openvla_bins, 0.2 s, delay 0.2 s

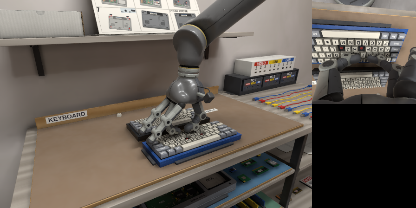R 82 88 624, -6 95 31, -89 9 -45, 16, tips 0 -21 158, 30 124 157, 0 19 160, -30 124 157. Base. Camera 352, -2 -94 -35

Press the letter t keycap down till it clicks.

128 129 129 128 126 127 24 128 128 128 128 129 127 128 128 128 128 129 127 128 128 128
